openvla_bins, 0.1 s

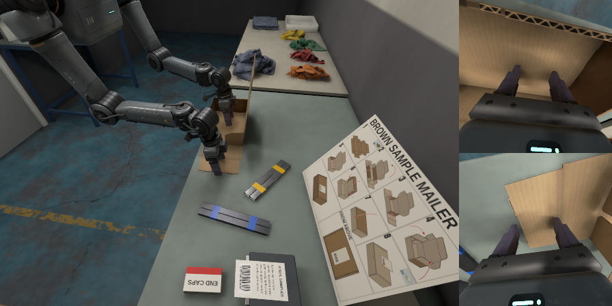R -38 43 823, 18 68 71, 12 -73 67, 71. L 1 -163 1041, 17 73 66, 12 -68 72, 60. Base. Camera 1394, 0 -73 -69

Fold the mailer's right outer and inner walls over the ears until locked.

129 124 132 128 128 128 191 128 128 128 128 128 128 162 128 128 128
